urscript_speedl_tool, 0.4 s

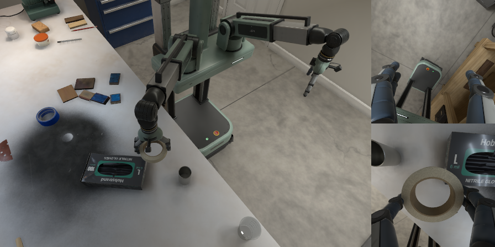R -114 827 458, 0 100 0, -100 0 -4, 103, tips 0 -62 146, 12 58 147, -12 59 147. L 604 775 792, 0 100 0, -45 0 -90, 126, tips 0 75 145, 12 -74 147, -12 -74 147. Camera 1848, 2 82 58, 100 -2 0

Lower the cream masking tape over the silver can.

speedl(in_tool([0.126, -0.180, 0.000, 0.00, 0.01, 0.07]), a=5) # right
rq_move(76) # right
set_thumb([0.000, 0.000, 0.000]) # right
set_index([0.000, 0.000, 0.000]) # right
set_middle([0.000, 0.000, 0.000]) # right
speedl(in_tool([0.001, 0.000, 0.001, 0.00, 0.00, 0.00]), a=5) # left
rq_move(0) # left
set_thumb([0.000, 0.000, 0.000]) # left
set_index([0.000, 0.000, 0.000]) # left
set_middle([0.000, 0.000, 0.000]) # left
